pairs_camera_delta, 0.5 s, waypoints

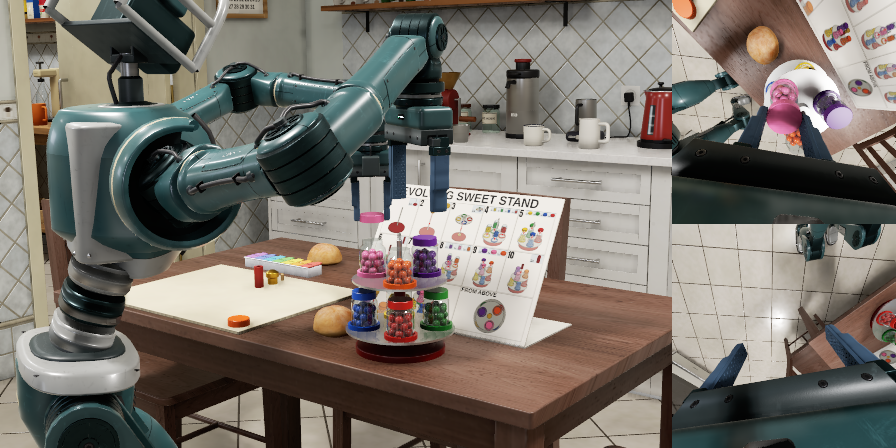R 109 -37 1304, 1 98 18, -37 -17 91, 110. L 67 -19 1832, 3 98 18, 100 -2 -4, 45. Base. Camera 575, -2 -98 -18

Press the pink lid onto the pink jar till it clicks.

R: position x=+0 y=-1 z=+0 rotation rx=+0.0 ry=+0.1 rz=-0.5 | L: position x=+1 y=+26 z=+6 rotation rx=-0.1 ry=-0.2 rz=-0.2 grip=-10 | base forward=+0 left=+0 turn_left=+0.0
